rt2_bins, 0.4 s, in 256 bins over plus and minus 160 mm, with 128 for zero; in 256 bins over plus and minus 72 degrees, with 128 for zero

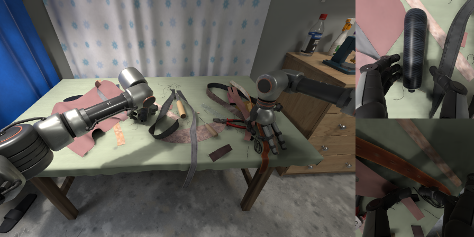R 553 -439 1, -9 -3 -100, -96 -27 9, 12, tips 0 -15 128, 23 102 129, 0 15 131, -23 101 130. L 776 9 31, 45 -7 -89, -16 -99 0, 64, tips 0 42 145, 23 -39 147, 0 -39 147, -23 -39 147. Base. Head -12 38. Camera 134 -17 485, 77 -16 -62, -21 -98 0

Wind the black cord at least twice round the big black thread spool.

0 128 128 127 128 128 128 244 128 132 128 128 128 128 128 124 128 128 128 128 128 128 127 128 128 128 142 128 124 128 128 132 128 128 132 128 128 132 128 128 128 128 128 128
